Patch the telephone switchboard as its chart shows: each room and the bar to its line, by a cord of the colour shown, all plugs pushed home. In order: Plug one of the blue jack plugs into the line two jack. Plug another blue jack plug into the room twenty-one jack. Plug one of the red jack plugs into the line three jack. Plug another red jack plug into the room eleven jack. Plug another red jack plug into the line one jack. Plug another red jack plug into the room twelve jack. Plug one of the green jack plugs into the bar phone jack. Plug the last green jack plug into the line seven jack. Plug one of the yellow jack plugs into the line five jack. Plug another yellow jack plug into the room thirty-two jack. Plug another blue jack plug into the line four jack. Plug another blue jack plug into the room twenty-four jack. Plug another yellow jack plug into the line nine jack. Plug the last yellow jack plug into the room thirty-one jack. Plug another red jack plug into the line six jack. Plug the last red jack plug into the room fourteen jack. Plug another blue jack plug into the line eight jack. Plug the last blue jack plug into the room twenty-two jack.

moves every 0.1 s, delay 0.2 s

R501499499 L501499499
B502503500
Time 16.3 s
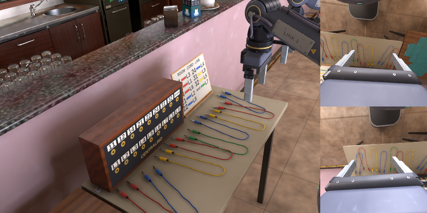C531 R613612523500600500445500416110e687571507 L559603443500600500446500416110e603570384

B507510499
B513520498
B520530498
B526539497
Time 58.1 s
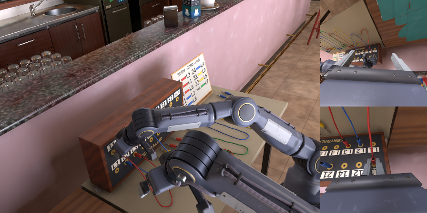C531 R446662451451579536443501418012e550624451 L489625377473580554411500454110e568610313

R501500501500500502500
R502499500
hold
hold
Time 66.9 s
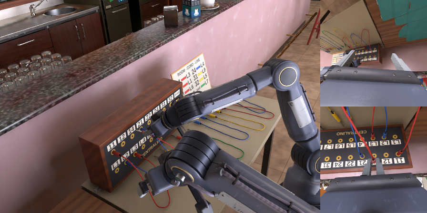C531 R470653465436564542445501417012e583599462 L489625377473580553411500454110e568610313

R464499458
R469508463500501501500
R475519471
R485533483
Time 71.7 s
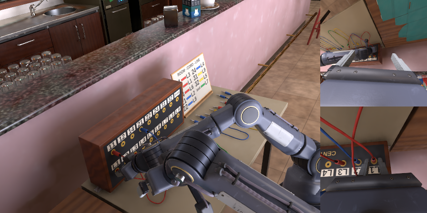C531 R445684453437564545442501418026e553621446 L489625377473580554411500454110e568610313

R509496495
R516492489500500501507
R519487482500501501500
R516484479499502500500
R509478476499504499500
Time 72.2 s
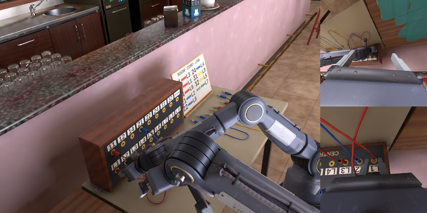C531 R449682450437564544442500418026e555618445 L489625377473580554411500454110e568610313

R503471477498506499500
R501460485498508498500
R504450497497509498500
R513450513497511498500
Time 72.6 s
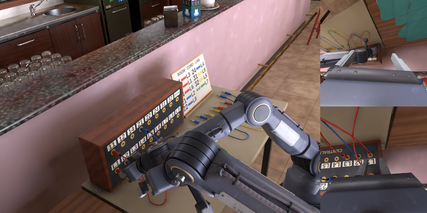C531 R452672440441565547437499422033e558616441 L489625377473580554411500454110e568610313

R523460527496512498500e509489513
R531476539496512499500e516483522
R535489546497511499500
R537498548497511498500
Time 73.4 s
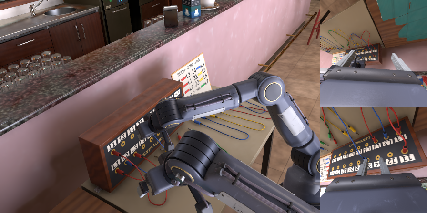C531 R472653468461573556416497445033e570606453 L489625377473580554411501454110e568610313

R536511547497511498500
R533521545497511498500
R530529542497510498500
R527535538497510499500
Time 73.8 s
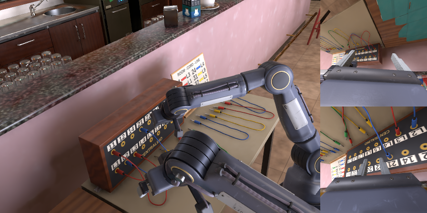C531 R486657488471576558409497459033e579601461 L489625377473580554411501454110e568610313

R526538537497510499500
R525539536497510498500
R524539535497509498500
R521540532497509499500e493508516
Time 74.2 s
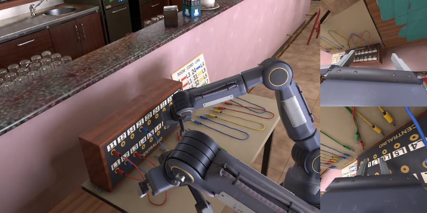C531 R496672504481579558404498472033e582601468 L489625377473580554411500454110e568610313

R517541529498508499500e489510516
R509534520499505499500e488510511
R503525510
R500513503500501500500
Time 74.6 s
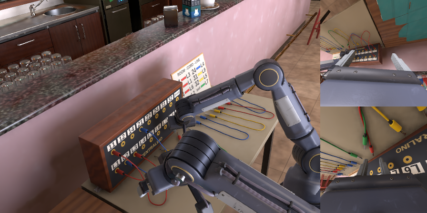C531 R503689518491581557401500484033e578605474 L489625377473580554411500454110e568610313

hold
R501499500
hold
hold
R501505502499497500491
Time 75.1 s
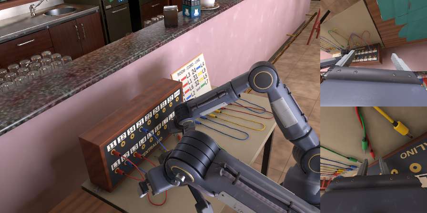C531 R503694519492582557401500485033e575607475 L489625377473580554411500454110e568610313

R501510504499494500500
R502513505500494500500
R501512503500495500500
R501512502
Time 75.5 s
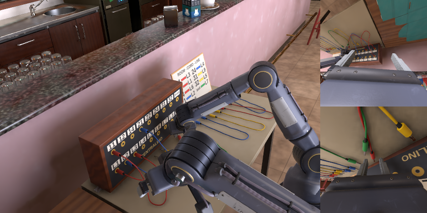C531 R503697520489582556402500480026e575607476 L489625377473580554411500454110e568610313

R501511502
R501506501
hold
hold
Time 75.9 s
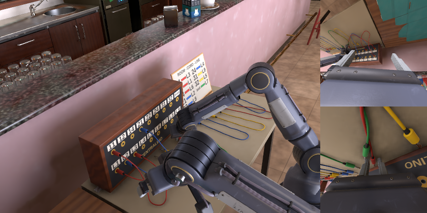C531 R503702521487582556403500477024e574609477 L489625377473580554411500454110e568610313

R501499500500500501476
hold
R501499500500500500500
hold
hold
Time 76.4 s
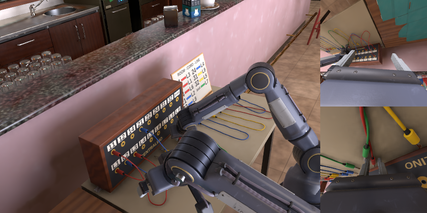C531 R503702521487582556403499477017e574609477 L489625377473580554411500454110e568610313

hold
hold
hold
R504491498500499500500
R506481494500497500500
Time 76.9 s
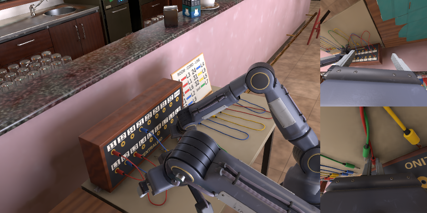C531 R503702521487582556403500477012e574609477 L489625377473580554411500454110e568610313

R505469487500494500500
R500462481500492500500
R491458475500491500500
R483459471500490500500
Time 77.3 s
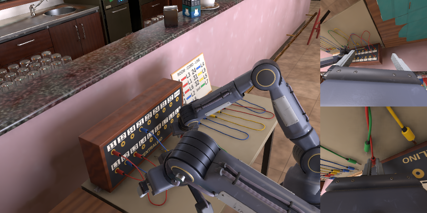C531 R504695519484582555404500473012e579605476 L489625377473580554411500454110e568610313

R479460469500488500500
R479461470500488500500
R478460469500488500500
R479462469500489500500
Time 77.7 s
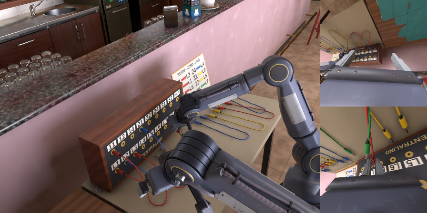C531 R499678507477582552409500459012e585601473 L489625377473580554411500454110e568610313

R478462467500488501500
R477465466500488501500
R473472463500487500500
R471480460500487500500
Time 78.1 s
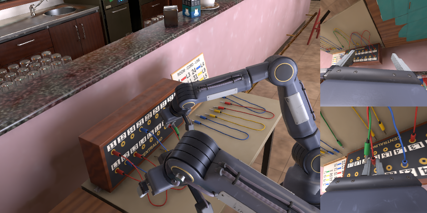C531 R490662494468582547417500444012e586600470 L489625377473580553411500454110e568610313

R469490458500488500500
R469497457500488501500
R468502457500488501500
R469505459500489501500
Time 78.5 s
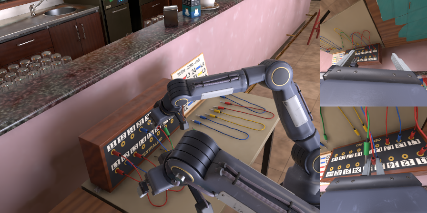C531 R478653477460582541429500430012e579602465 L489625377473580553411500454110e568610313

R473513468500491500500
R478519479500493500500
R483517494e484513501
R487511504
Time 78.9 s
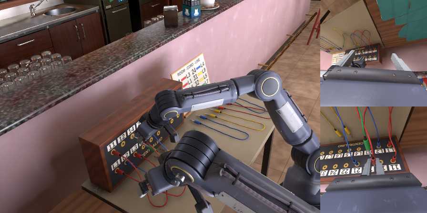C531 R466656460454582534440500420012e569607459 L489625377473580554411500454110e568610313

R493505506
R498501502
R501498501500500501500
R502499501
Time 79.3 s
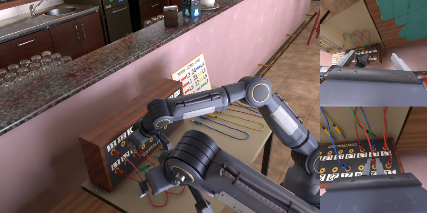C531 R460662459453582533443500418012e563611459 L489625377473580553411500454110e568610313

hold
hold
hold
R501499500
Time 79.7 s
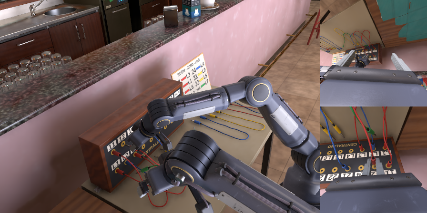C531 R460662459453582533443500418012e563611459 L489625377473580554411500454110e568610313

R500500501
R498500502
R497500503
R496499504
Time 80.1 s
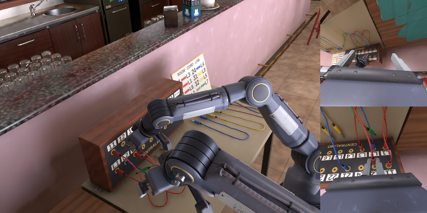C531 R459662459453582533443500418012e563611459 L489625377473580554411500454110e568610313

R496499504
R497499504
R497499503
R496499504
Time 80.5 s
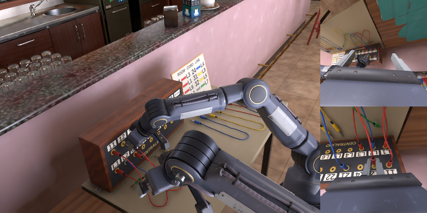C531 R457662460453582533443500418012e561613459 L489625377473580554411500454110e568610313

R496499504
R496499504
R495500504
R495500505
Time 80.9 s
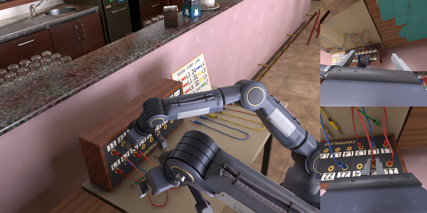C531 R456662462453582533443500418012e560614459 L489625377473580554411500454110e568610313

R496499504
R495499505
R493500506
R492500507
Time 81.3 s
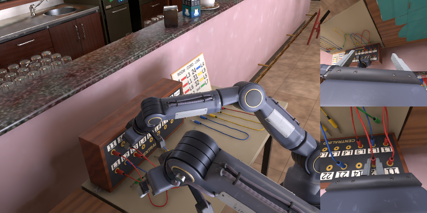C531 R454662463453582533443500418012e558616459 L489625377473580554411500454110e568610313

R492500508
R493500507
hold
hold
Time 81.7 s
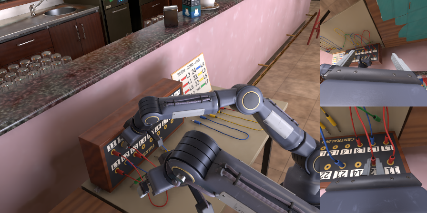C531 R452662464454582532443500418012e556618459 L489625377473580554411500454110e568610313

hold
R499500502
R501500501500500501514
hold
hold
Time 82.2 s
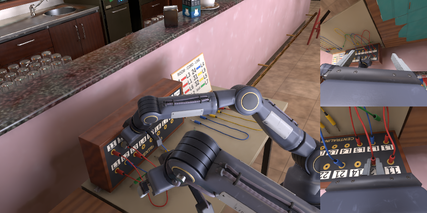C531 R452662464454582532443500418012e556618459 L489625377473580554411500454110e568610313

hold
hold
hold
R507491495
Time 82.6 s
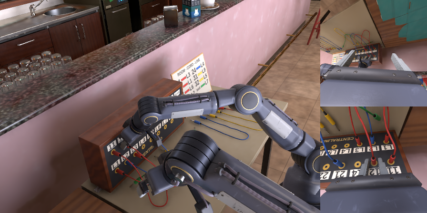C531 R451663464453582532443500418026e556618459 L489625377473580554411500454110e568610313

R513484491500500500505
R521479485500501501500
R528480485500504500500
R536485501500508500500
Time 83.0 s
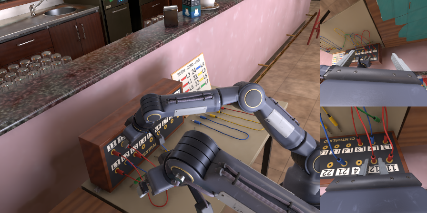C531 R455659462453582532442499418026e558616459 L489625377473580554411500454110e568610313

R541492521500512500500
R541497538500514500500
R538499543500514499500
R536501544500513499500
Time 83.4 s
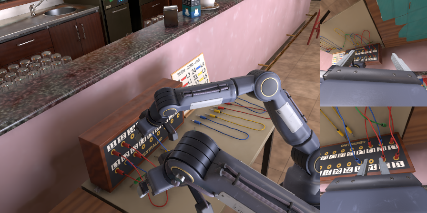C531 R467654463456582537435499424031e569607460 L489625377473580554411501454110e568610313

R536504544500513500500
R535510543500513500500
R535516541500513499500
R535521539500514499500e516497513
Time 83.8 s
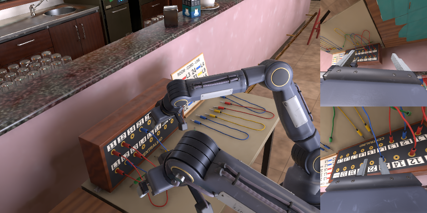C531 R483655484465582546420499440031e580601466 L489625377473580554411501454110e568610313

R535525536500513500500
R534527535500513500500
R535528535500513500500
R534527534500513500500
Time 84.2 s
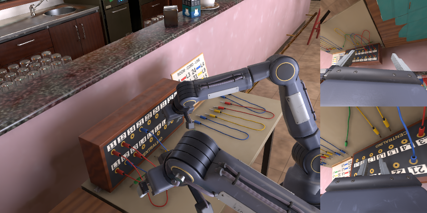C531 R497665501475582551410500457031e587600471 L489625377473580554411501454110e568610313

R533527534500512500500
R534528535500513500500
R534529534500513500500
R530530530500512500500
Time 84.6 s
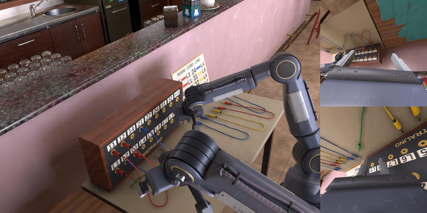C531 R510677516485582555403500474031e591599474 L489625377473580554411500454110e568610313

R525532525500509500500
R516528515500506499500
R508521507
R503512501500501500500
